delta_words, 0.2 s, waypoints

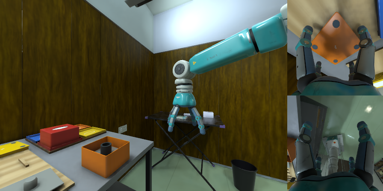R 154 118 426, -2 100 0, 56 1 -83, 126, tips 0 -73 123, 72 0 123, 0 73 123, -72 0 123. L -716 197 196, 0 100 0, 92 0 -39, 126, tips 0 73 123, 73 0 123, 0 -73 123, -73 0 123. Base. Head 0 0. Camera 243, 0 0 100, 100 0 0

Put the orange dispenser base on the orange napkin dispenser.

R right 0t500500500i499500500m500500500r500500500 L right 1 down 6 near 1 tipright 1t500500500i500500500m500500500r500500500 B500500500
